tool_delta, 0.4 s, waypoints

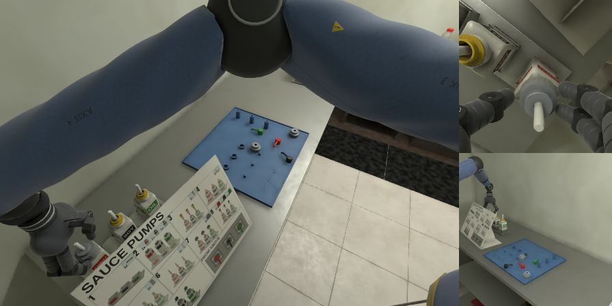R -376 593 199, 0 100 1, 5 1 -100, 53, tips 0 -38 177, 15 37 179, -15 37 178. Base. Camera 729, 0 74 67, 100 -1 0

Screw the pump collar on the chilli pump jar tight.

R498501499500499396501t500500500i500500500m500500500 B500500500
